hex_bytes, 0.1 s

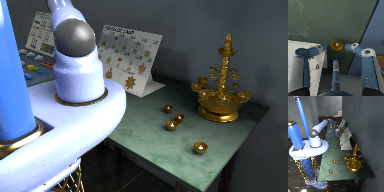R -372 424 1290, 14 99 9, -40 -2 92, 55, tips 0 -36 146, 31 18 146, -31 18 147. Base. Camera 500, 0 44 90, 100 0 0

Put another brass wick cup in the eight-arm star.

8047FF8168008008009B6800800800800800800800800800800800800
